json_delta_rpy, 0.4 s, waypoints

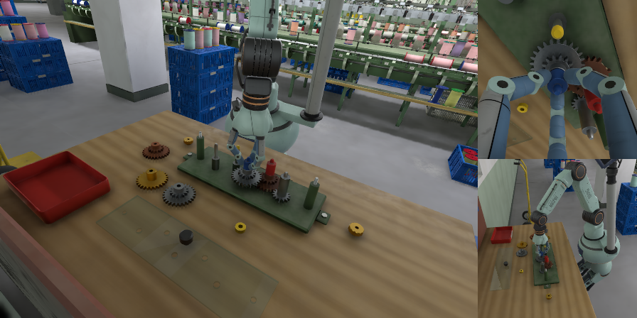R 364 201 87, 0 0 -100, -51 86 0, 19, tips 0 -17 147, 15 8 147, -17 9 146. Base. Camera 841 449 446, -72 -42 -55, -54 84 8

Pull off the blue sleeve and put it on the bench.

{"arm": {"position": {"x": 0.3, "y": 0.7, "z": 5.9}, "grip": 0.02, "thumb": {"thumb_x": 0.0, "thumb_y": 14.1, "thumb_z": -6.8}, "index": {"index_x": -15.5, "index_y": -9.3, "index_z": -9.4}, "middle": {"middle_x": 16.3, "middle_y": -9.7, "middle_z": -9.5}}, "base": {"forward": -0.1, "left": 0.0, "turn_left": 0.0}}
